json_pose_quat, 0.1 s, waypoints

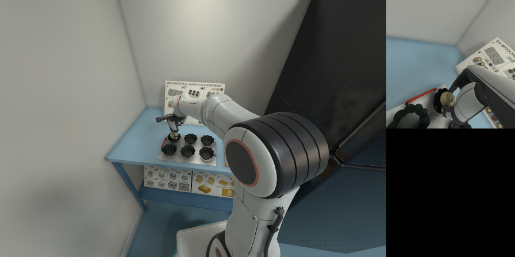R 633 153 918, -1 0 -100, 96 26 -1, 23, tips 22 36 176, 22 96 178, 9 63 92, -14 60 81, -31 59 74. Base. Head -10 39. Camera 26 142 1441, 76 -14 -63, -17 -98 0
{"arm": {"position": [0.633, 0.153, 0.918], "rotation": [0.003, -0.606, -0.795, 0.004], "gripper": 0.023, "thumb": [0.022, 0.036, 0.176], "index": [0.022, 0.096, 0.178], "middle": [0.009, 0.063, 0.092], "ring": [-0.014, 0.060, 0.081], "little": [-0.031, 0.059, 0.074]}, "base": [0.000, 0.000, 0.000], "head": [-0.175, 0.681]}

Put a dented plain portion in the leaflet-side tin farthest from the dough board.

{"arm": {"position": [0.633, 0.154, 0.916], "rotation": [0.003, -0.607, -0.795, 0.004], "gripper": 0.027, "thumb": [0.022, 0.033, 0.176], "index": [0.021, 0.098, 0.178], "middle": [0.009, 0.064, 0.092], "ring": [-0.015, 0.060, 0.082], "little": [-0.030, 0.058, 0.074]}}
